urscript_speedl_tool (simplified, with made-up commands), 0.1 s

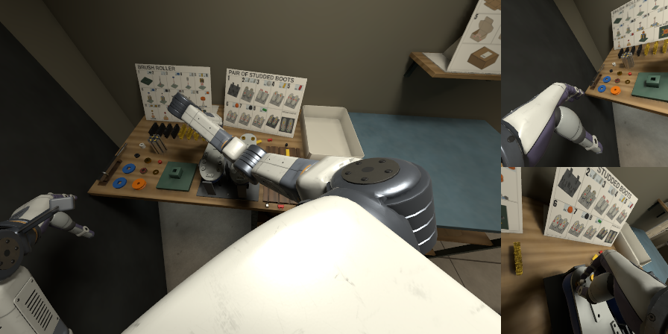R -168 540 581, -2 100 1, 77 1 64, 4, tips 13 33 124, 16 59 125, 7 44 63, -10 41 57, -22 41 52. L -437 417 147, -5 98 20, 69 18 -70, 96, tips 15 12 123, 21 -106 124, 4 -106 125, -13 -107 122, -28 -104 102. Base. Head -40 54. Camera 670, 0 81 58, 100 0 0

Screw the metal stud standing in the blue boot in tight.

right: speedl(in_tool([-0.005, -0.003, 0.001, 0.00, 0.05, 0.33]), a=5)
right: rq_move(255)
right: set_thumb([0.000, 0.000, 0.000])
right: set_index([0.000, 0.000, 0.000])
right: set_middle([0.000, 0.000, 0.000])
right: set_ring([-0.003, 0.012, -0.009])
right: set_little([0.000, 0.000, 0.000])
left: speedl(in_tool([0.000, 0.000, 0.000, 0.00, 0.00, 0.00]), a=5)
left: rq_move(0)
left: set_thumb([0.000, 0.000, 0.000])
left: set_index([0.000, 0.000, 0.000])
left: set_middle([0.000, 0.000, 0.000])
left: set_ring([0.000, 0.000, 0.000])
left: set_little([0.000, 0.000, 0.000])
set_base([0.000, 0.000, 0.00])
set_head([0.00, 0.00])
